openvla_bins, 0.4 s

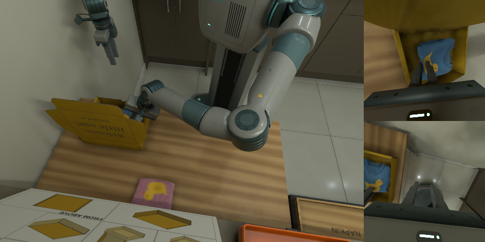R -311 -289 966, -1 52 85, 5 -85 52, 41. L -216 7 920, -46 41 79, -88 -35 -33, 14. Base. Camera 835, 1 -52 -85

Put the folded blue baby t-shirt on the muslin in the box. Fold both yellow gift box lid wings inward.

128 128 128 128 128 128 81 132 125 123 127 129 127 31 128 128 128
